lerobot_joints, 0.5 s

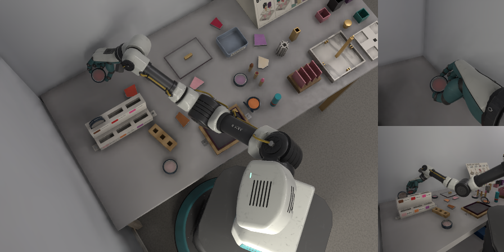R joints 54 17 66 38 -69 3, 719 -293 72, 17 42 -89, 99 -5 16, 32, tips 15 15 124, 15 79 125, 6 45 63, -10 43 57, -22 41 51. Torso joints 267. Base. Camera 217 169 1485, 8 -27 -96, -93 -37 3
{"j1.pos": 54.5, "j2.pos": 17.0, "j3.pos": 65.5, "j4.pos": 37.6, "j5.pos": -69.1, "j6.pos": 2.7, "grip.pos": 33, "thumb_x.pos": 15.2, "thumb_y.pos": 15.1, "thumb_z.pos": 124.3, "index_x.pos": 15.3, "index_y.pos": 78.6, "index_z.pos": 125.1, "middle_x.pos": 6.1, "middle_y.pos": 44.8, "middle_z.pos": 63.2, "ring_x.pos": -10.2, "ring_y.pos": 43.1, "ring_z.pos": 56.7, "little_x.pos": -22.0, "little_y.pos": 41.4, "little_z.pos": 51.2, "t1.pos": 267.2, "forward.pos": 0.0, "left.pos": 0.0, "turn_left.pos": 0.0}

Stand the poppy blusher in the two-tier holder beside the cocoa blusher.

{"j1.pos": 58.5, "j2.pos": 14.3, "j3.pos": 66.2, "j4.pos": 33.2, "j5.pos": -73.4, "j6.pos": -16.0, "grip.pos": 18, "thumb_x.pos": 16.4, "thumb_y.pos": 31.0, "thumb_z.pos": 122.3, "index_x.pos": 16.5, "index_y.pos": 62.6, "index_z.pos": 123.1, "middle_x.pos": 6.1, "middle_y.pos": 44.8, "middle_z.pos": 63.0, "ring_x.pos": -10.3, "ring_y.pos": 43.3, "ring_z.pos": 56.5, "little_x.pos": -21.7, "little_y.pos": 41.4, "little_z.pos": 51.0, "t1.pos": 267.2, "forward.pos": 0.0, "left.pos": 0.1, "turn_left.pos": 0.0}
